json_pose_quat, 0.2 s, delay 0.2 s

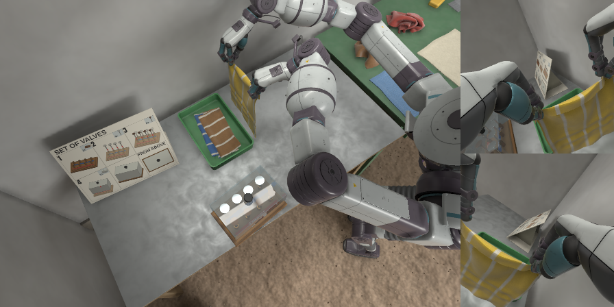R 901 -259 321, 17 21 -96, 63 73 27, 0, tips 20 47 154, 30 59 154, 6 61 154. L 765 -135 322, 35 4 -94, -75 -59 -30, 0, tips 20 -47 154, 28 -65 156, 5 -61 154. Base. Camera 611 542 1268, 17 -39 -91, -96 -27 -6
{"right": {"position": [0.901, -0.259, 0.321], "rotation": [0.043, 0.343, 0.929, 0.129], "gripper": 0.000, "thumb": [0.020, 0.047, 0.154], "index": [0.030, 0.059, 0.154], "middle": [0.006, 0.061, 0.154]}, "left": {"position": [0.765, -0.135, 0.322], "rotation": [0.096, -0.879, 0.441, -0.152], "gripper": 0.000, "thumb": [0.020, -0.047, 0.154], "index": [0.028, -0.065, 0.156], "middle": [0.005, -0.061, 0.154]}, "base": [0.000, 0.000, 0.000]}

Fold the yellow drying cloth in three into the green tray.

{"right": {"position": [0.900, -0.260, 0.315], "rotation": [0.043, 0.345, 0.929, 0.127], "thumb": [0.025, 0.080, 0.140], "index": [0.029, 0.041, 0.146], "middle": [0.007, 0.053, 0.150]}, "left": {"position": [0.764, -0.136, 0.316], "thumb": [0.025, -0.082, 0.140], "index": [0.029, -0.041, 0.145], "middle": [0.006, -0.053, 0.149]}}
